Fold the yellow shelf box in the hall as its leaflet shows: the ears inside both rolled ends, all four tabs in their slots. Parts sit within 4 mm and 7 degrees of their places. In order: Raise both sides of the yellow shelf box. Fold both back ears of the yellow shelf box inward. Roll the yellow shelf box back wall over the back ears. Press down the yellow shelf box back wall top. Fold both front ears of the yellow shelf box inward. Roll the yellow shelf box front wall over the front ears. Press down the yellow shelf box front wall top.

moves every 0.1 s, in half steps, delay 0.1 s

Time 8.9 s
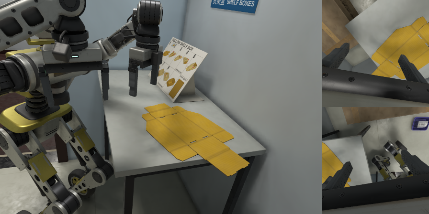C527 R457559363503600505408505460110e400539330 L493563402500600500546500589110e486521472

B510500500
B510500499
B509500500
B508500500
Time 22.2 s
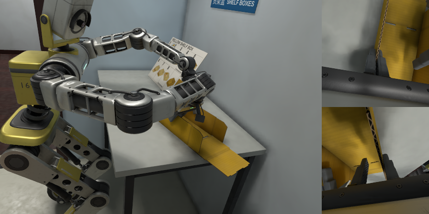C527 R524605433470587540419499441033e490560359 L549605448530586459419500441002e476545514

Re498490501
L503510501
hold
hold
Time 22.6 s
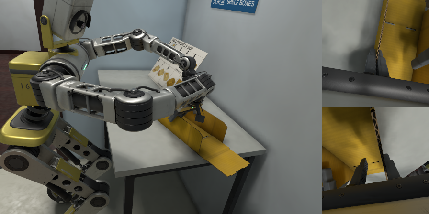C527 R524606434470587540419500441036e490559360 L549605449529586459419499442002e476546514

R502500499
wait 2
R520500504 L501508502
R540502509500500500507 L501504502e500492496
R556510510
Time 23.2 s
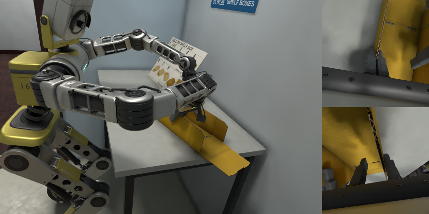C527 R527606434470586540419499441038e491559363 L550605449530586460420500440002e476545514

R561518505499502498509
R555526497497502495500
R546528488494502492506
R530506467485508487500
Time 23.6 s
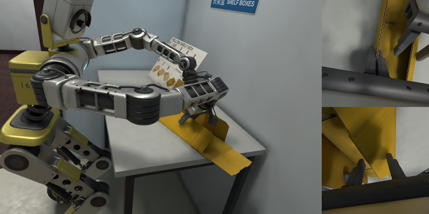C527 R538609434472588539418499442055e495561371 L550605449530586460420501440002e476545514

R521482447479514484511
R515484441479516486500
R512500447483514488512
R512510452483512488500 L497504499
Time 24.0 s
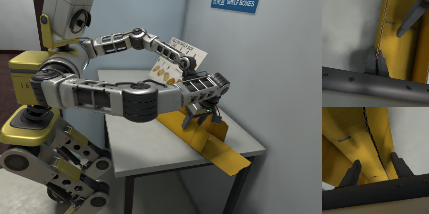C527 R541607423483594528413499451079e492557365 L549605449530586459419500441002e476545514

R518512451483512488516
R539520440481518489500
R559530430479524490513
R563530430479526493500
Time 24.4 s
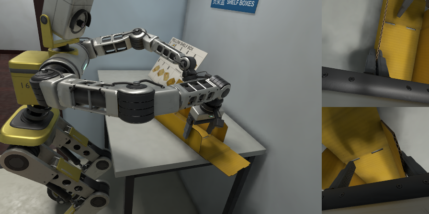C527 R548611411494598516407500463108e491556363 L549605449529586459419500441002e476545514

R556522443481522494500
R547510478489516496500
R541504515
R533502539500502500500
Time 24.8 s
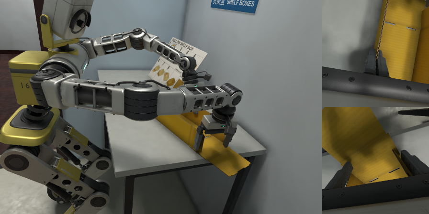C527 R559614405497600508403499474109e494558371 L549605449529586459419500441002e476545514

R526502547499498498500
R511500539499484498500
R496500529500470500494
R485502514502470499500
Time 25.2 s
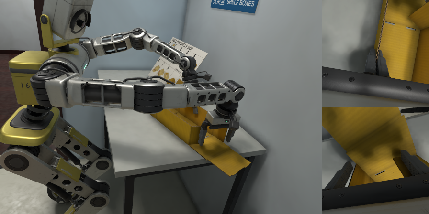C527 R562614412497600507406499467108e497559380 L549605449529586459419500441002e476545514

R477502507502476499482
R470500499500480500500
R465500502500482500484
R465500506503482501500
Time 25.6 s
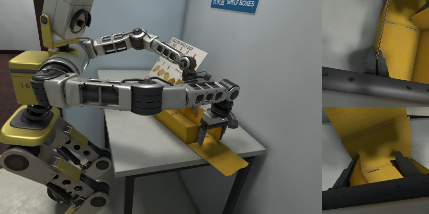C527 R557615413496600507413500450072e496558376 L549605449528586459418499443002e476545514

R470500511504486504495
R471500523508490507500
R471500535511494508500
R471498537512496510500e501498502
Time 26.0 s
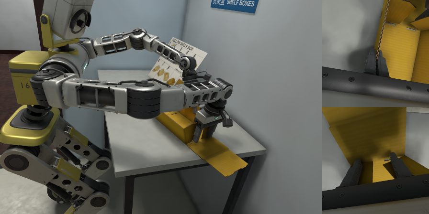C527 R550614418492599511418500442064e494558371 L549605449528586458418499443002e476545514

R478496531512498510500 L503504501
R491494504507502505500 L497502499497498504500
R503496470500504500500 L492502497494500510500
R514494435496506496500 L487500496488504517500
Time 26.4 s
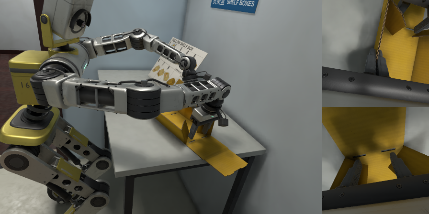C527 R547614418489598515418500443064e494557369 L548605449525586456418495443002e477546515

R516494416493506495488 L479500495487506522500
R513494406491508496500 L479500497485508523500
R510496403490508494470 L477502498485508523500
R509498402489508492500 L476506496486508525500
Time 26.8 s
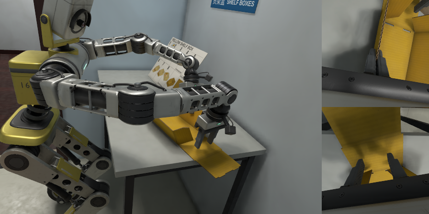C527 R550612402493599511416500447038e491557362 L544605448510584447418478448002e478551515

R509500402487508493485 L477508494485508523500
R513502402488506495500 L482508496488506520500
R520508407491504496496 L487506497492504515500
R528522421494502496500
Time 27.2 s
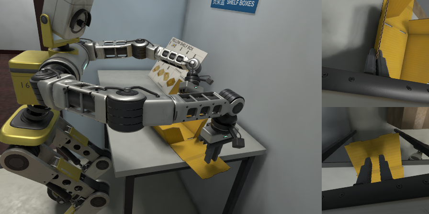C527 R552613381498600503413500451013e486557354 L540606447494579439421459455002e479557514

R529534438494500496500 L496504497
R519526466
hold
hold
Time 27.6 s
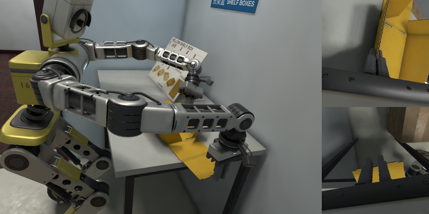C527 R556618370500600500413500451014e486559354 L539607447492578438421457456002e479558514

hold
hold
R501506502 L502486499
R501514506e502498504 L502474499
R494512514 L500476500
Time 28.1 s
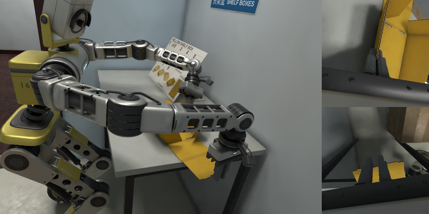C527 R557619370500600500413500451014e486559354 L539605447492578438421457456002e479557513

R488500520
R490488516 L501504502
R495476512503500501500 L504510498
R495458516510500506500 L502516495
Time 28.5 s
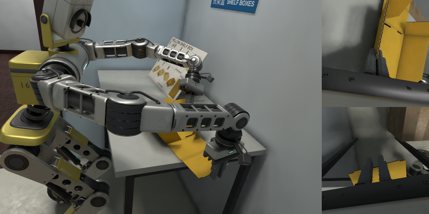C527 R555618373500600499413500451013e486558353 L539604447492579439421458456002e479557513

R492442520521498512500 L501518493
R488430529529498517500 L502514495
R482422536532500520500 L502510495
R475420548534500519500
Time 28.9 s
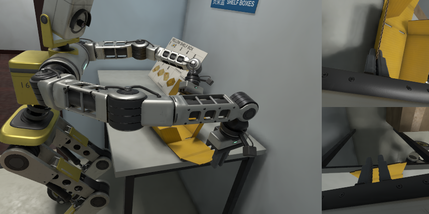C527 R553605376491599515413500451014e487555356 L539606447492579439421458456002e479558514

R471432553535498516500
R465468551531498504500
R462502548527500491500
R463514539521502483500
